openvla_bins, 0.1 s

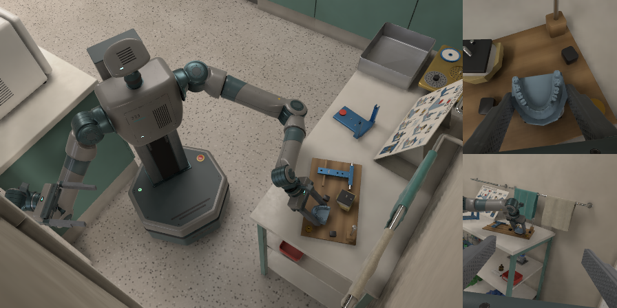R -500 179 1421, 100 7 -4, -8 83 -55, 128. L 349 236 1615, 63 60 50, -40 80 -45, 75. Base. Camera 1551, -8 -53 -85

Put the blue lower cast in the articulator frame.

128 128 128 128 128 128 255 128 126 125 128 128 128 130 128 128 128
